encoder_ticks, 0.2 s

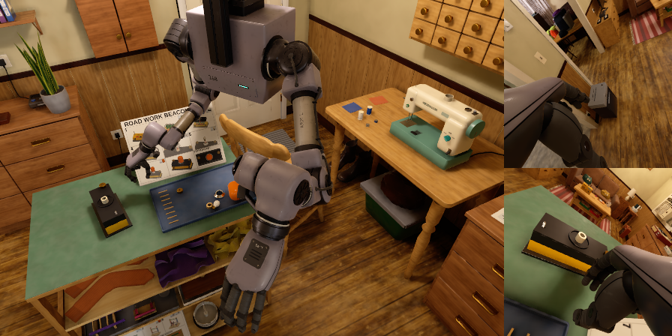R joints -37 14 115 -20 -54 58, 262 -390 116, 0 -1 -100, 78 -63 0, 37, tips 15 21 125, 23 73 125, 5 73 125, -11 40 66, -27 38 59. L joints 41 28 99 29 -102 4, 592 424 470, 0 0 -100, -100 0 0, 96, tips 15 12 123, 26 -105 124, 5 -106 125, -16 -106 122, -40 -102 103. Torso joints 735. Base. Camera 840 642 1050, -61 -46 -65, -57 82 -5
1628,2212,3361,1816,1430,2713,37,15,21,125,23,73,125,5,73,125,-11,40,66,-27,38,59,2511,2371,3177,2378,890,2099,96,15,12,123,26,-105,124,5,-106,125,-16,-106,122,-40,-102,103,735,0,0,2048

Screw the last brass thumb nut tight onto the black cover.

1580,2202,3375,1846,1514,2613,38,14,21,124,23,73,125,5,73,125,-11,40,66,-27,38,59,2510,2371,3178,2378,890,2099,96,15,12,123,26,-105,124,5,-106,125,-16,-106,122,-40,-102,103,735,0,0,2048
